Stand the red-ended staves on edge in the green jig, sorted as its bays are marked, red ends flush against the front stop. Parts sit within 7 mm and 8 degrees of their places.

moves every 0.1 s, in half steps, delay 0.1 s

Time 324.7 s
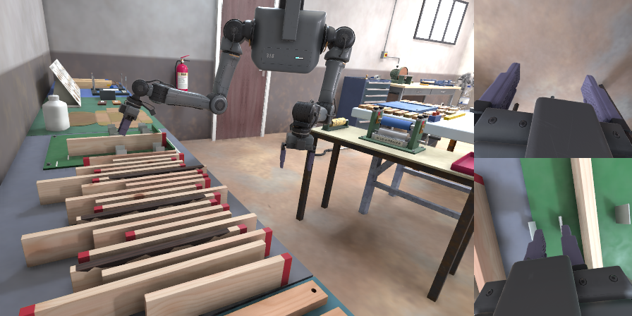C520 R378590547465592482454500589026e475558600 L562598501500600500400500507094e604557580

R563508410515502471500
R562512412513502471500
R559520415512500473500
R551526425512500474500
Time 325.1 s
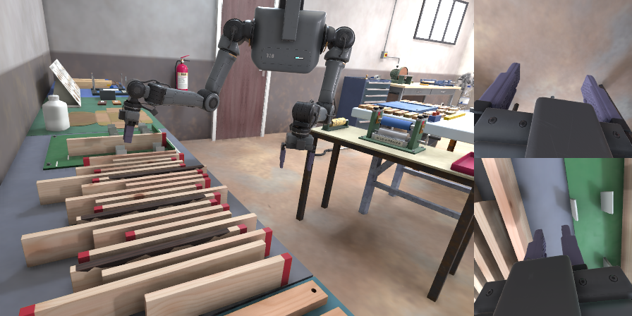C520 R392592527484599493456500590026e465554592 L562598501500600500400500507094e604557580

R537522445509500480500
R522512468505500487500
R509506486502500494500
hold
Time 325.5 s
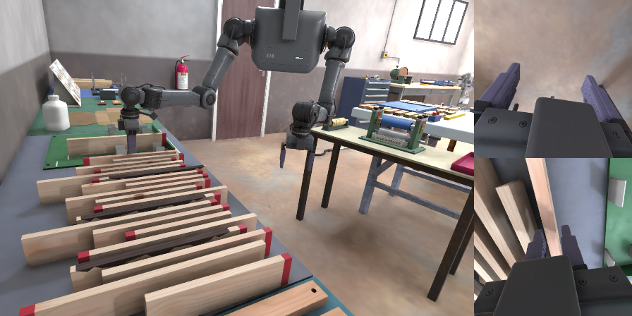C520 R401597514499600500456500590026e463549580 L562598501500600500400500507094e604557580

hold
hold
R502508501
R502516501
